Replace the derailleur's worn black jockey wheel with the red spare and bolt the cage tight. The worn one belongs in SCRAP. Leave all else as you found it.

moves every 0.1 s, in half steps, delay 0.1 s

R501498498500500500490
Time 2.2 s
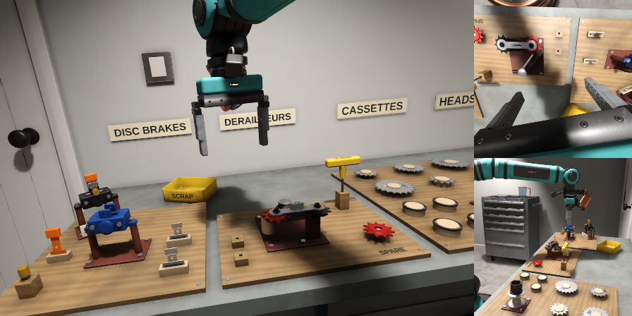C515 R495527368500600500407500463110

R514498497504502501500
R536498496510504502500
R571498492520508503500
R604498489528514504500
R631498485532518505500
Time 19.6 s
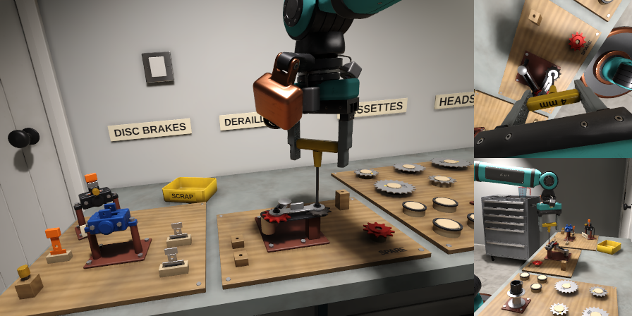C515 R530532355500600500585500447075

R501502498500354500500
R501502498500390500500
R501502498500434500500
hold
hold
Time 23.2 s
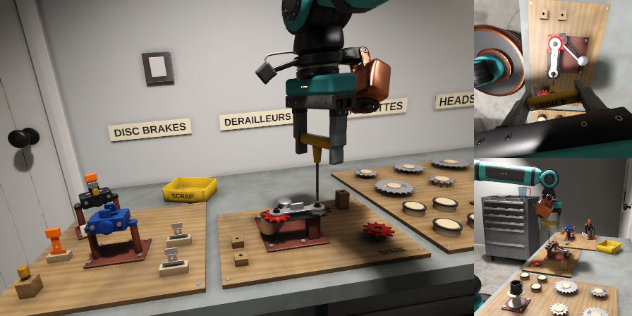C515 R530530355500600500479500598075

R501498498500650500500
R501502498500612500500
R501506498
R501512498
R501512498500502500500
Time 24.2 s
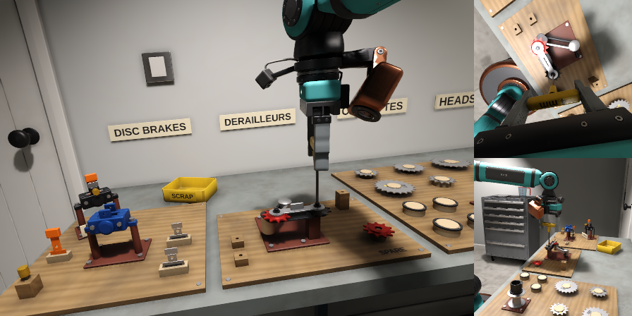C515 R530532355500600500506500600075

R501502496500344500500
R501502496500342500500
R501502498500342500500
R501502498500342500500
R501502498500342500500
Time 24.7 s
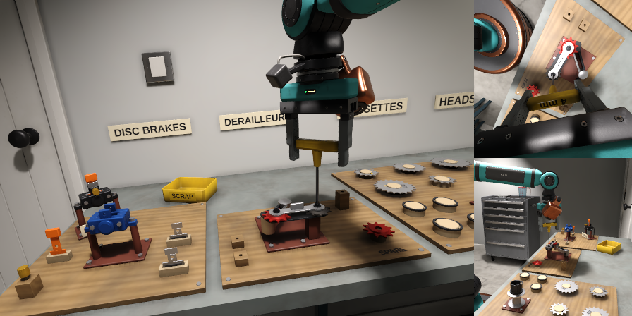C515 R530532355500600500418500557075

R501502498500342500500
R501502498500342500500
R501502498500342500500
R501502498499344502500
R501502498499344502500
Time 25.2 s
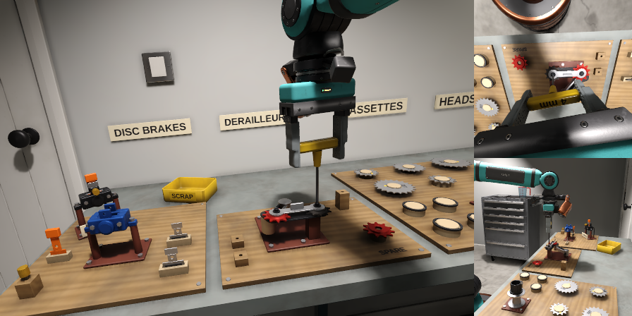C515 R530532355501600500409501460075

R501502498499342502500
R501502498500342500500
R501502498500342500500
R501502498500342500500
R501502498497342501500
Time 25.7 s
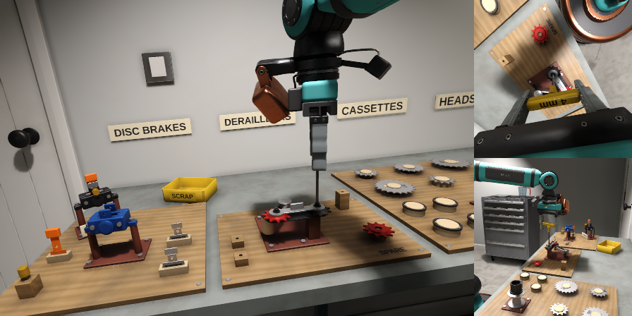C515 R530532355500600501497501400075

R501502498497342501500
R501502498498342499500
R501502498500342500500
R501502498500342500500
R501502498500342500500
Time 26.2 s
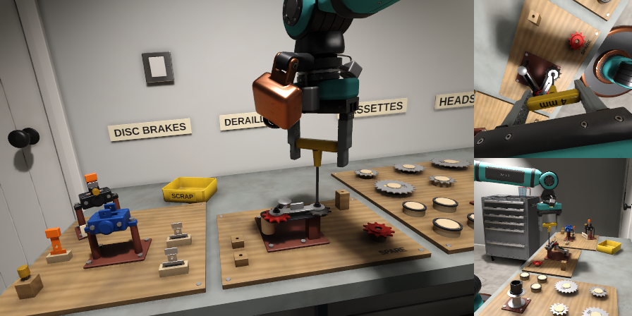C515 R530532355500600501584501446075

R501502498498350499500
R501502498498388499500
hold
hold
hold
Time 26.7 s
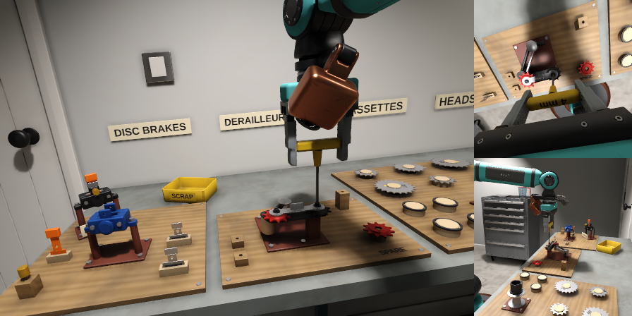C515 R530531355500600500600500510075

R501502498500496500500
hold
hold
R501496498
R501490498
R501486498
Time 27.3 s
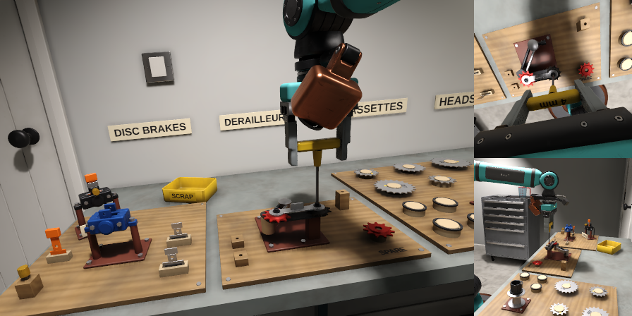C515 R530531355500600500599500513075

R501484498500508500500
R501486496500546500500
R501492498500590500500
R501496498500628500500
R501496498500646500500
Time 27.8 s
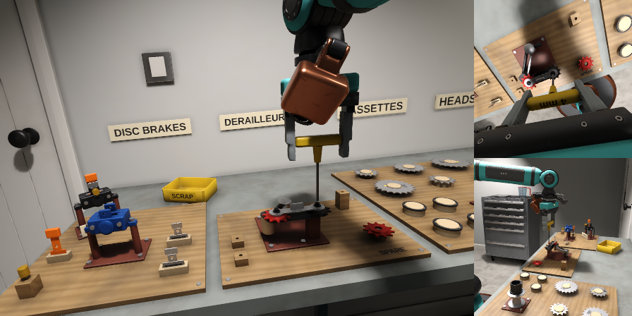C515 R530530355500600500599500487075

R501498498500652500500
R501498498502654501500
R501498498502656501500
R501498498502656501500
R501496496500656500500
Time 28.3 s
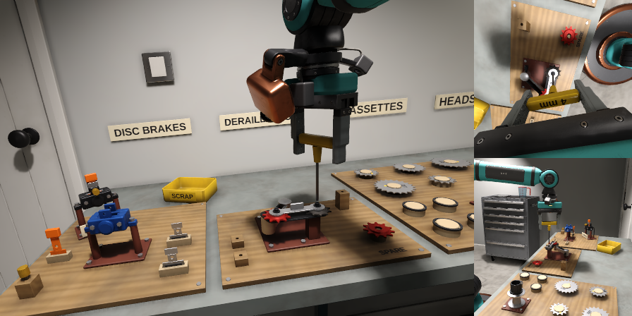C515 R530530355500600500534500406075

R501496496500656500500
R501498498500656500500
R501498498502656501500
R501498498502656501500
R501498498500656500500
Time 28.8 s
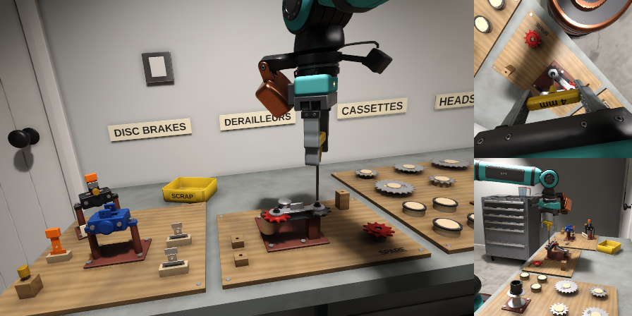C515 R530530355500600500437500422075

R501498498500656500500
R499498497500656500500
R499498497501656498500
R499496497501656498500
R501498498500656500500
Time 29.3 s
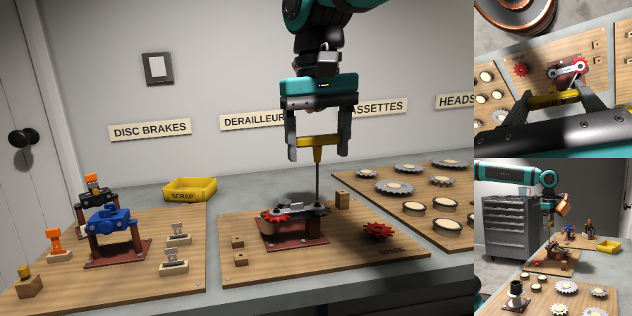C515 R530530355500600500401500513075

R501498498500658500500
R501498498500658500500
R501498498500658500500
R500498500500656500500
R500498500500656500500
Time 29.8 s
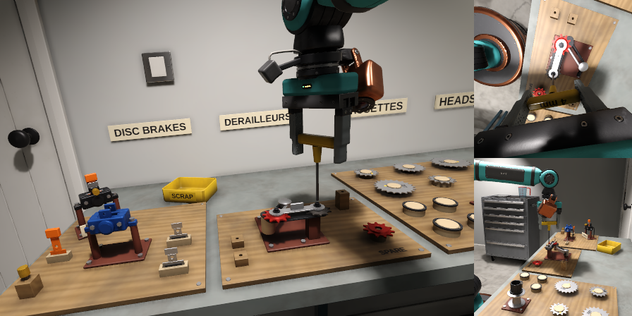C515 R530530355500600500451500587075

R501498498500656500500
R501498498500648500500
R501502498500610500500
R501506498500566500500
R501510498
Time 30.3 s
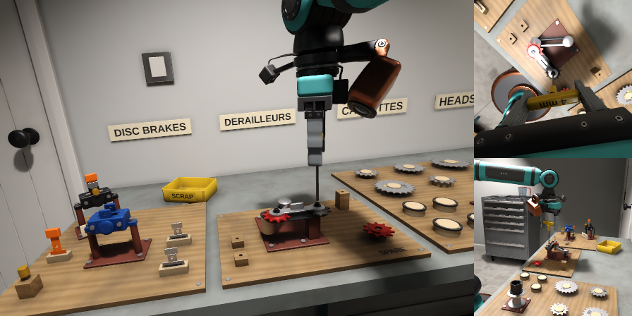C515 R530530355500600500543500590075

R501512498499504502500
R501508498499458502500
R501504498500412500500
R501502498500374500500
R501502498500354500500
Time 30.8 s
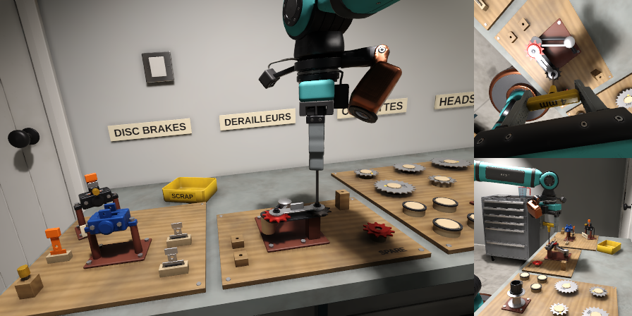C515 R530531355500600500515500599075

R501502498500346500500
R501502498500342500500
R501502496500342500500
R501502496500342500500
R501502496500342500500
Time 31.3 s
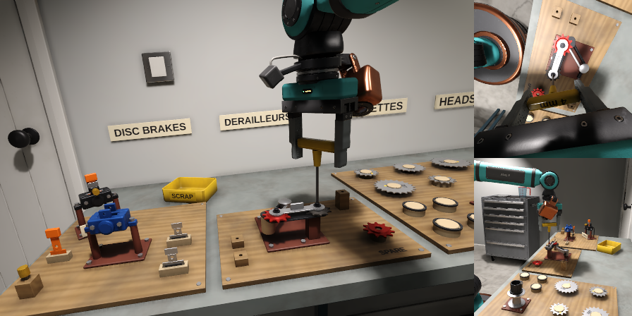C515 R530531355500600500432500573075

R501502498500342500500
R501502498500342500500
R501502498500342500500
R501502498500342500500
R501500498499342502500
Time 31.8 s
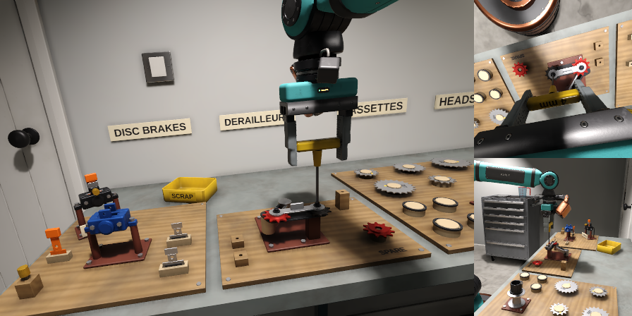C515 R530531355501600500405501470075

R501502498499342502500
R501502498499342502500
R501500498500342500500
R501500498500342500500
R501500498500342500500
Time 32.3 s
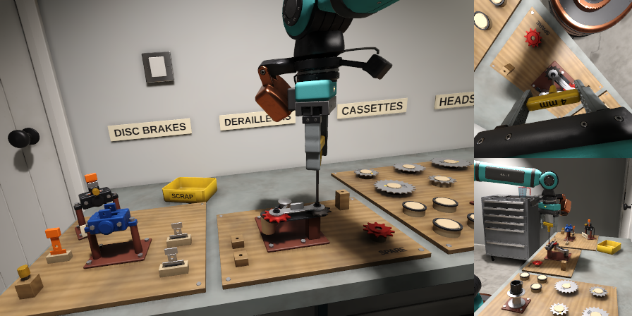C515 R530531355500600500477501403075

R501500498500342500500
R501500498500342500500
R501500498498342499500
R501500498498342499500
R501500498498342499500
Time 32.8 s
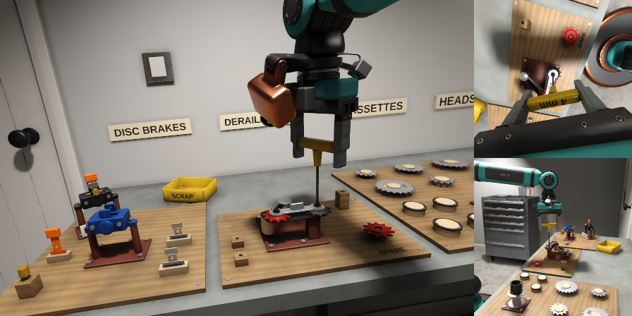C515 R530531355500600501563500423075

R501500498500342500500
R501500498500350500500
R501500498500388500500
R501500498498432499500
hold
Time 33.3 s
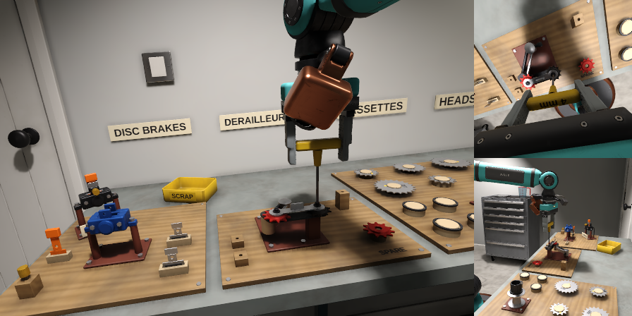C515 R530531355500600500600500508075

hold
hold
hold
R501496498
R501490498
R501486498
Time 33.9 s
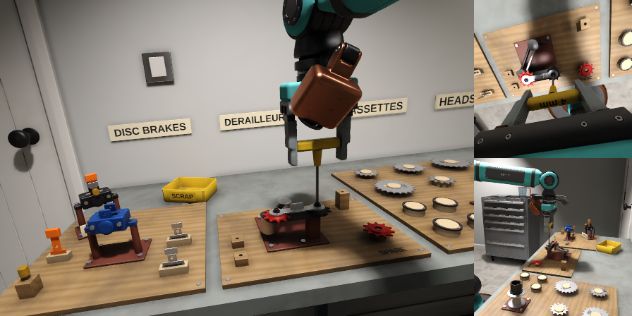C515 R530531355500600500599500513075

R501484496500508500500
R501486496500546500500
R501492498502590501500
R501494498502628501500
R501496498502646501500
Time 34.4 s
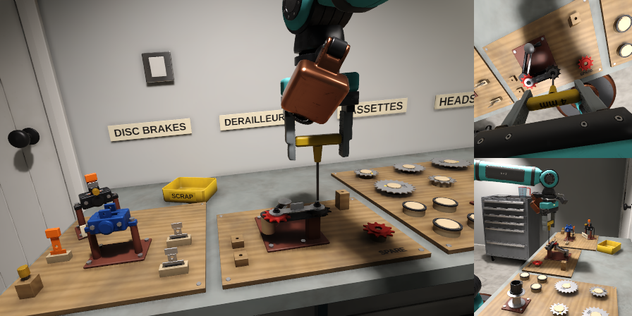C515 R530529355500600500599500487075

R501498498500652500500
R501498498500654500500
R501498498500656500500
R501498498502656501500
R501498498502656501500
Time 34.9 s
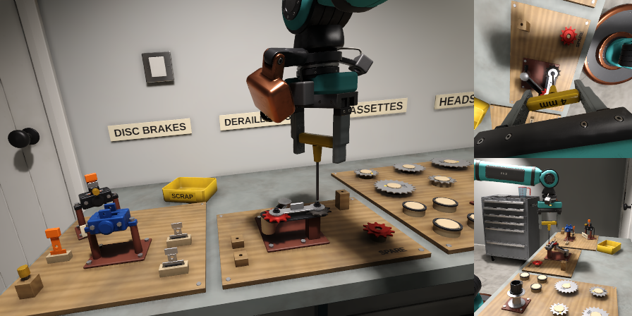C515 R530529355500600500543500410075

R501498498502656501500
R501498498500656500500
R501498498500656500500
R501498498500656500500
R501498498500656500500
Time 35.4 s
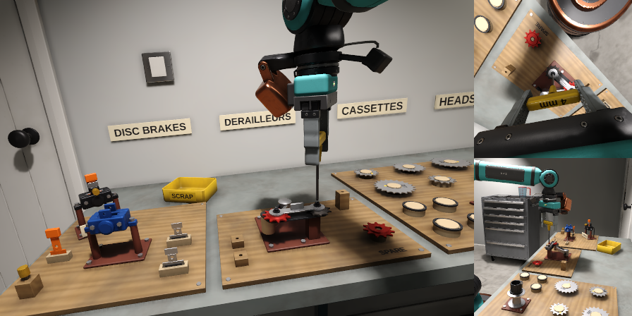C515 R530530355500600500446500416075

R501496498500656500500
R501496498500656500500
R499496497501658498500
R499498497501658498500
R499498497501656498500
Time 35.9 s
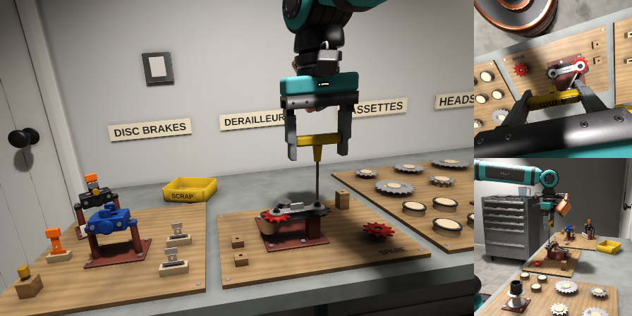C515 R530529355500600500401500514075

R501498498500656500500
R501498498500656500500
R501498498500656500500
R501498498500656500500
R501498498500656500500
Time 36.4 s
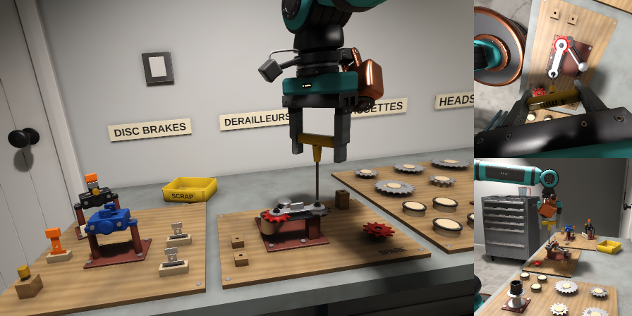C515 R530529355500600500460500592075

R501498498500656500500
R501498498500650500500
R501502498500612500500
R501506498
R501510498
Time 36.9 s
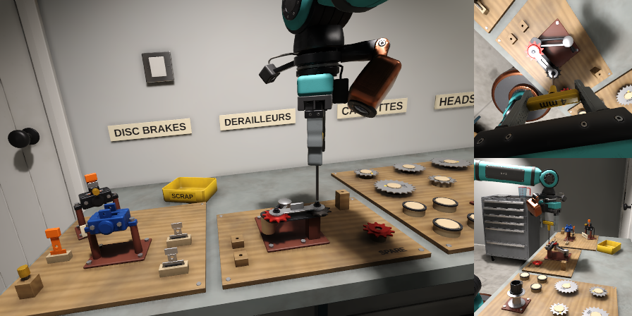C515 R530530355500600500543500590075

R501512498500502500500
R501510498500458500500
R501506498500412500500
R501502498500374500500
R501500498498354499500
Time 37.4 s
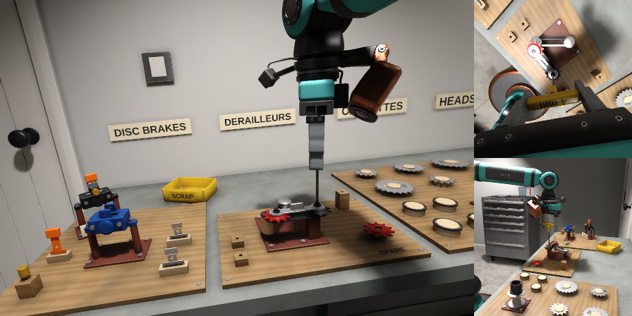C515 R530531355500600500515500599075

R501500498500346500500
R501500498500344500500
R501500496500342500500
R501500496500342500500
R501500496500342500500
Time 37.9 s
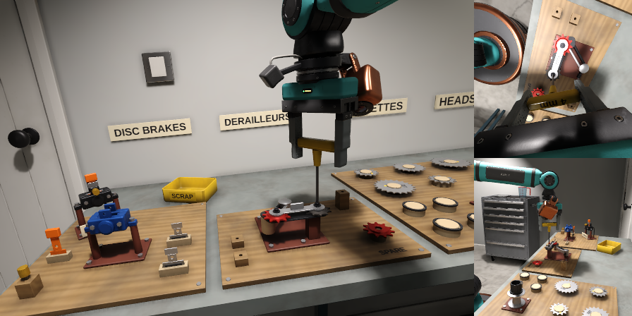C515 R530531355500600500424500565075

R501500498500342500500
R501500498500342500500
R501500498500344500500
R501500498499344502500
R501500498499344502500
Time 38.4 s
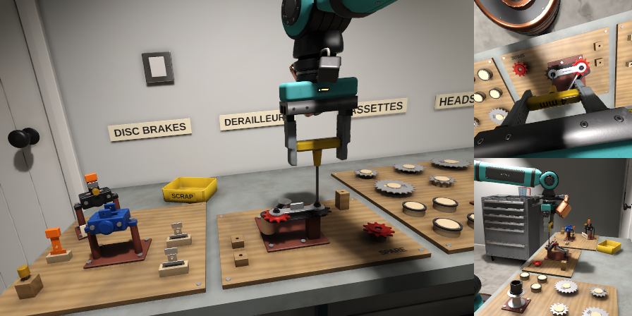C515 R530531355501600500405501469075

R501500498499342502500
R501500498500342500500
R501500498500342500500
R501500498500342500500
R501500498500342500500
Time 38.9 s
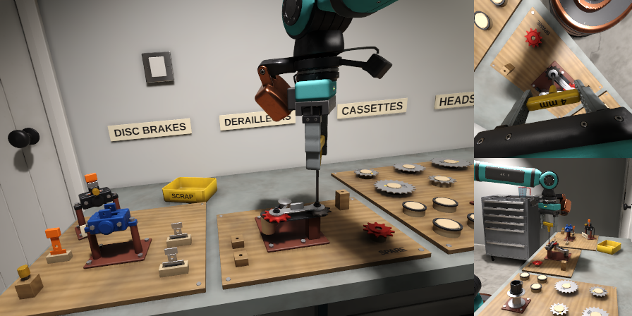C515 R530531355500600501467501406075

R501500498497344501500
R501500498498344499500
R501500498498344499500
R501500498500342500500
R501500498500342500500
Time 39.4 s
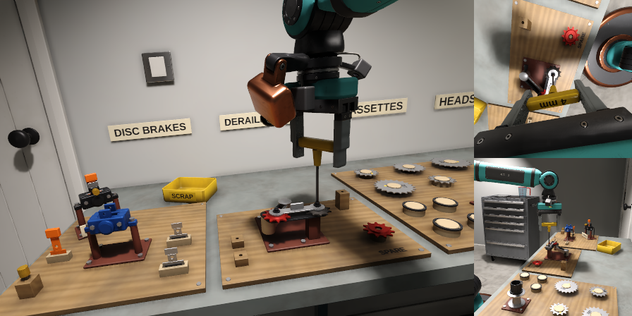C515 R530531355500600500564500423075

R501500498498342499500
R501500498498350499500
R501500498498388499500
hold
hold
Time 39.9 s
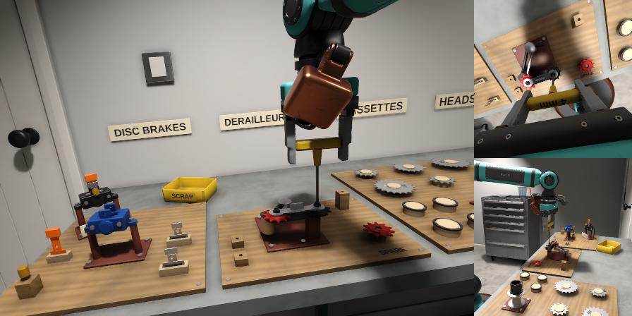C515 R530531355500600500600500508075

hold
hold
hold
R501496498
R501490498
R501486498
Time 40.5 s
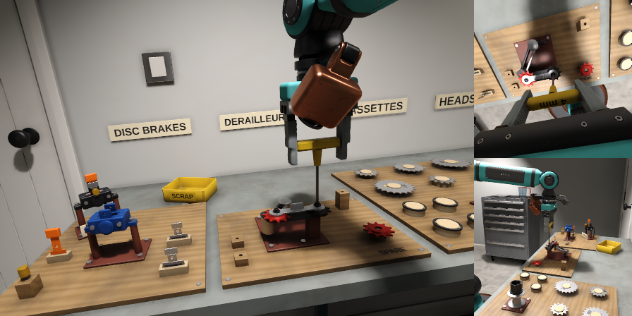C515 R530531355500600500599500513075

R501484496500508500500
R501486496500546500500
R501492498500590500500
R501494498500628500500
R501496498502646501500
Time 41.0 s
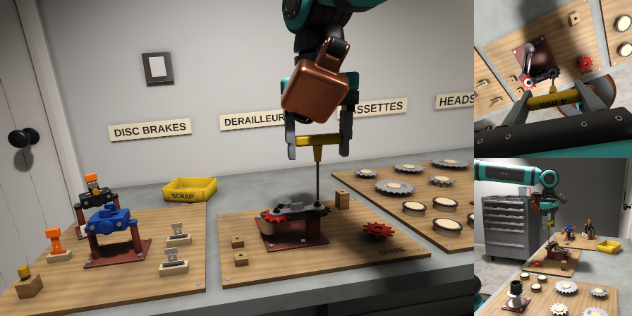C515 R530529355500600499598500478075

R501498498502652501500
R501498498502654501500
R501498498500654500500
R501498498500656500500
R501498498500656500500
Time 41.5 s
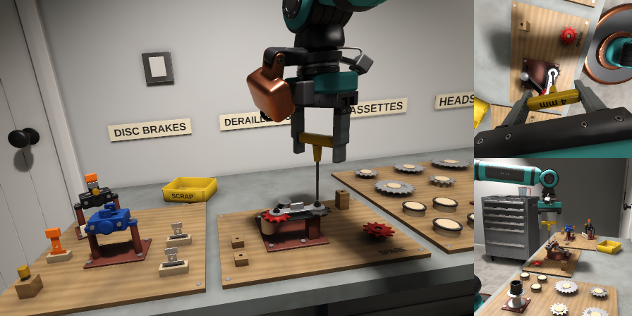C515 R530529355500600500534500406075

R501498498502656501500
R501498498502656501500
R501498498502656501500
R501498498500656500500
R501496498500656500500
